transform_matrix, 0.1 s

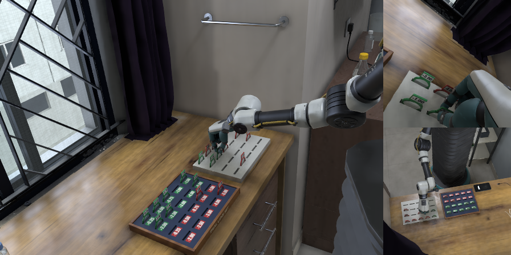R 449 -586 804, 6 -3 -100, 87 -49 7, 0, tips 15 39 125, 17 55 126, 6 44 74, -10 40 66, -21 39 59. Base. Camera 315 503 1531, 18 -85 -50, -98 -15 -9
matrix: 0.493 0.868 0.062 0.449 0.870 -0.492 -0.029 -0.586 0.005 0.068 -0.998 0.804; gripper: 0.000; thumb: 0.015 0.039 0.125; index: 0.017 0.055 0.126; middle: 0.006 0.044 0.074; ring: -0.010 0.040 0.066; little: -0.021 0.039 0.059
base: 0.000 0.000 0.000

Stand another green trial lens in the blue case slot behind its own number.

matrix: 0.493 0.868 0.061 0.448 0.870 -0.492 -0.029 -0.586 0.005 0.067 -0.998 0.808; thumb: 0.015 0.043 0.123; index: 0.017 0.050 0.124; middle: 0.007 0.043 0.072; ring: -0.010 0.040 0.064; little: -0.021 0.039 0.057
